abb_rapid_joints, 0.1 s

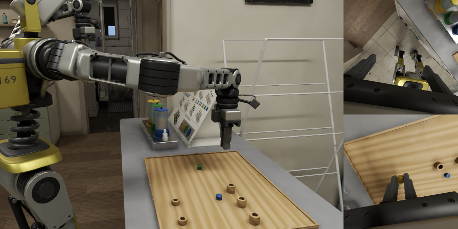R joints 67 79 -73 85 -94 84 42, 409 -504 104, 0 -1 -100, -59 -81 1, 15. L joints 136 49 -101 117 127 -99 68, 320 180 361, 0 0 -100, 0 -100 0, 110. Torso joints 474. Base. Camera -294 -958 414, 69 68 -25, 70 -71 0
T_ROB_R: MoveAbsJ [66.8,78.9,-72.7,84.9,-94.2,84.3,41.6], vmax, fine, tool0;
T_ROB_R: g_MoveTo 14.9;
T_ROB_L: MoveAbsJ [135.9,49.4,-100.8,117.0,127.4,-98.5,67.7], vmax, fine, tool0;
T_ROB_L: g_MoveTo 110.0;
Set_torso [474.0];
Set_base [0.0,0.0,0.0];

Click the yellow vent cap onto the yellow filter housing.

T_ROB_R: MoveAbsJ [68.5,75.1,-71.4,90.4,-95.8,87.9,44.1], vmax, fine, tool0;
T_ROB_R: g_MoveTo 0.0;
